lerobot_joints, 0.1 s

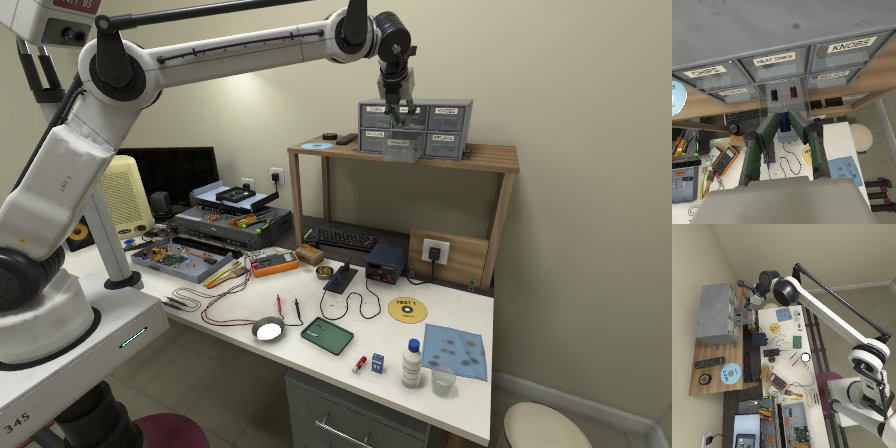R joints -43 41 82 32 64 125, 618 707 539, 0 65 -76, 100 0 0, 16. Torso joints 315. Camera 841 -200 664, -39 81 -43, 91 42 -2
{"j1.pos": -42.8, "j2.pos": 41.0, "j3.pos": 81.5, "j4.pos": 32.4, "j5.pos": 63.7, "j6.pos": 124.9, "grip.pos": 12, "t1.pos": 314.7}

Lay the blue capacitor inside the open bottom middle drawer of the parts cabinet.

{"j1.pos": -44.8, "j2.pos": 45.4, "j3.pos": 82.4, "j4.pos": 30.9, "j5.pos": 63.1, "j6.pos": 127.2, "grip.pos": 0, "t1.pos": 314.7}
